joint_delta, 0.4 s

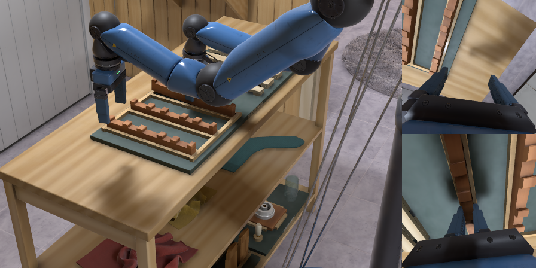R joints 6 13 90 -1 -99 8, 527 -262 56, 7 -2 -100, 24 97 0, 21. L joints -15 40 69 0 -109 15, 634 70 177, 0 0 -100, 0 100 0, 94. Torso joints 745. Base. Camera -2 1337 999, 25 -80 -54, -96 -30 -1

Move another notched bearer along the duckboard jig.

R502494495505509500479 B500500500
